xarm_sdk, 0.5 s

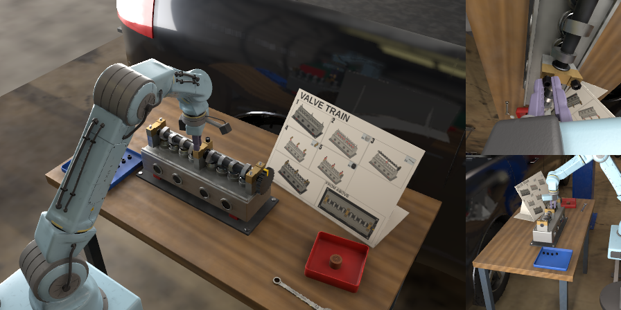R 571 16 195, 0 -1 -100, 91 42 0, 12. Base. Camera -224 -666 1030, 63 44 -64, 57 -82 0
arm.set_servo_cartesian([570.6, 15.6, 195.2, 179.9, 0.4, 114.6])
arm.set_gripper_position(141)
base.move(0.0, 0.0, 0.0)

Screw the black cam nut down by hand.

arm.set_servo_cartesian([570.9, 20.8, 194.1, 179.9, 0.2, 59.1])
arm.set_gripper_position(1)
base.move(0.0, -0.1, 0.0)
